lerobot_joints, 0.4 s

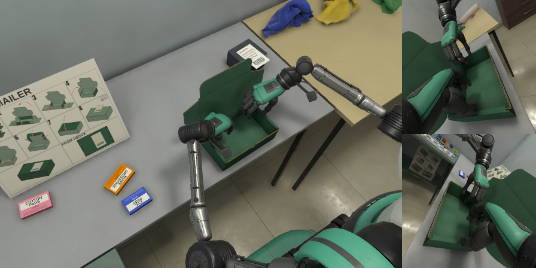R joints 51 25 -39 79 78 -73 -50, 548 -57 890, 3 15 -99, 20 97 15, 44, tips 14 18 124, 21 77 125, 4 77 125, -12 78 121, -28 80 109. L joints 43 30 -34 85 76 -70 -47, 540 93 871, 5 -14 -99, -32 94 -15, 41, tips 16 -22 123, 21 -77 125, 4 -78 125, -12 -78 121, -27 -80 109. Torso joints 268. Base. Camera 124 456 1777, 44 -29 -85, -52 -85 2
{"right_j1.pos": 50.6, "right_j2.pos": 24.9, "right_j3.pos": -38.8, "right_j4.pos": 78.6, "right_j5.pos": 78.2, "right_j6.pos": -72.9, "right_j7.pos": -50.3, "right_grip.pos": 46, "right_thumb_x.pos": 13.9, "right_thumb_y.pos": 17.9, "right_thumb_z.pos": 124.3, "right_index_x.pos": 20.5, "right_index_y.pos": 77.3, "right_index_z.pos": 124.8, "right_middle_x.pos": 4.4, "right_middle_y.pos": 77.2, "right_middle_z.pos": 125.1, "right_ring_x.pos": -12.3, "right_ring_y.pos": 78.4, "right_ring_z.pos": 121.4, "right_little_x.pos": -27.5, "right_little_y.pos": 80.3, "right_little_z.pos": 109.4, "left_j1.pos": 43.3, "left_j2.pos": 30.1, "left_j3.pos": -34.3, "left_j4.pos": 84.7, "left_j5.pos": 76.0, "left_j6.pos": -70.0, "left_j7.pos": -46.8, "left_grip.pos": 43, "left_thumb_x.pos": 16.0, "left_thumb_y.pos": -21.8, "left_thumb_z.pos": 123.2, "left_index_x.pos": 20.6, "left_index_y.pos": -77.5, "left_index_z.pos": 124.9, "left_middle_x.pos": 3.7, "left_middle_y.pos": -77.8, "left_middle_z.pos": 125.3, "left_ring_x.pos": -12.2, "left_ring_y.pos": -78.4, "left_ring_z.pos": 121.2, "left_little_x.pos": -27.2, "left_little_y.pos": -80.0, "left_little_z.pos": 109.2, "t1.pos": 267.6, "forward.pos": 0.0, "left.pos": 0.0, "turn_left.pos": 0.0}

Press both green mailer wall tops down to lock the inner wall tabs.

{"right_j1.pos": 49.9, "right_j2.pos": 23.9, "right_j3.pos": -41.8, "right_j4.pos": 85.7, "right_j5.pos": 71.7, "right_j6.pos": -71.0, "right_j7.pos": -43.4, "right_grip.pos": 54, "right_thumb_x.pos": 15.4, "right_thumb_y.pos": 11.9, "right_thumb_z.pos": 124.3, "right_index_x.pos": 20.5, "right_index_y.pos": 77.3, "right_index_z.pos": 124.8, "right_middle_x.pos": 4.4, "right_middle_y.pos": 77.3, "right_middle_z.pos": 125.2, "right_ring_x.pos": -12.3, "right_ring_y.pos": 78.7, "right_ring_z.pos": 121.4, "right_little_x.pos": -27.2, "right_little_y.pos": 80.7, "right_little_z.pos": 109.4, "left_j1.pos": 40.9, "left_j2.pos": 33.3, "left_j3.pos": -29.8, "left_j4.pos": 89.8, "left_j5.pos": 78.9, "left_j6.pos": -70.1, "left_j7.pos": -42.1, "left_grip.pos": 55, "left_thumb_x.pos": 14.1, "left_thumb_y.pos": -11.2, "left_thumb_z.pos": 123.5, "left_index_x.pos": 20.6, "left_index_y.pos": -77.6, "left_index_z.pos": 124.9, "left_middle_x.pos": 3.8, "left_middle_y.pos": -77.7, "left_middle_z.pos": 125.4, "left_ring_x.pos": -12.2, "left_ring_y.pos": -78.6, "left_ring_z.pos": 121.2, "left_little_x.pos": -27.3, "left_little_y.pos": -80.2, "left_little_z.pos": 109.2, "t1.pos": 267.2, "forward.pos": 0.3, "left.pos": 0.7, "turn_left.pos": 0.1}
